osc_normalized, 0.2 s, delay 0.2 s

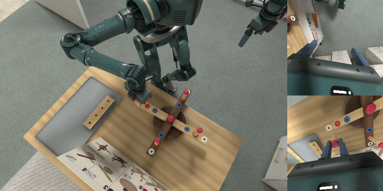R 317 -418 185, 1 -1 -100, 97 23 1, 23. L 398 124 312, 0 0 -100, 0 100 0, 110. Base. Camera 606 -571 965, -34 21 -91, 56 83 -2

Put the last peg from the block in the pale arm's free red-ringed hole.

[0.009, 0.034, -0.049, 0.002, 0.012, 0.014, 0.72, 0.000, 0.000, 0.000, 0.000, 0.000, 0.000, -1.00, 0.000, 0.000, 0.000]
